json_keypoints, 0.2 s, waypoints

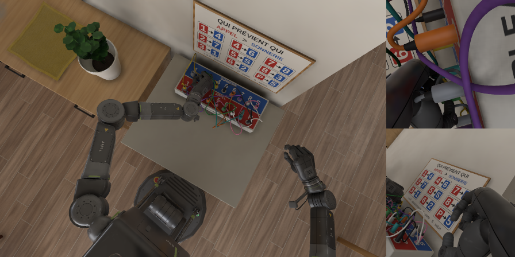R 609 -174 198, 34 73 -60, 25 55 80, 10, tips 17 29 106, 18 65 108, 6 43 74, -10 41 66, -21 39 60. L 676 304 86, 51 76 -41, -85 52 -10, 0, tips 14 -37 105, 18 -58 108, 6 -45 62, -10 -44 56, -23 -42 51. Base. Camera 339 72 1050, 12 10 -99, 64 -77 0
{"right": {"points": [569.0, -261.1, 269.6, 605.5, -182.4, 185.4, 613.0, -165.7, 209.7], "thumb": [17.3, 28.6, 106.1], "index": [17.7, 64.9, 107.9], "middle": [5.8, 43.1, 74.1], "ring": [-10.0, 40.7, 65.6], "little": [-21.0, 39.3, 59.6]}, "left": {"points": [614.8, 212.7, 134.3, 667.6, 308.9, 84.6, 684.6, 298.5, 86.7], "thumb": [14.4, -36.7, 105.1], "index": [18.4, -58.0, 107.5], "middle": [6.1, -45.5, 62.1], "ring": [-10.3, -43.5, 56.0], "little": [-22.7, -42.4, 50.8]}, "base": [0.0, 0.0, 0.000]}

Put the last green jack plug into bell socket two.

{"right": {"points": [570.0, -260.2, 269.6, 606.5, -181.8, 185.1, 614.1, -164.9, 209.6], "thumb": [17.3, 28.6, 106.0], "index": [16.9, 64.8, 107.8], "middle": [5.7, 43.2, 74.3], "ring": [-10.0, 41.0, 65.3], "little": [-21.5, 39.4, 58.2]}, "left": {"points": [615.0, 212.0, 128.1, 667.5, 309.4, 80.5, 684.5, 299.0, 82.1], "thumb": [21.0, -59.2, 90.1], "index": [23.5, -35.2, 91.3], "middle": [6.1, -45.4, 61.4], "ring": [-10.6, -43.3, 55.3], "little": [-22.2, -42.3, 51.0]}, "base": [-0.8, 0.5, 0.000]}
